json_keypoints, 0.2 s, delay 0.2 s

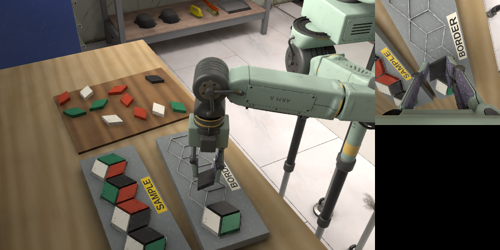R 609 266 93, 1 0 -100, -96 28 -1, 37. Camera 785 835 712, -17 -76 -63, -97 23 0
{"arm": {"points": [607.9, 266.1, 212.9, 636.2, 257.6, 93.1, 581.6, 273.5, 92.6]}}

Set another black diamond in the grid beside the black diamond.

{"arm": {"points": [589.1, 287.7, 192.2, 597.8, 283.6, 72.2, 579.5, 291.6, 72.2]}}
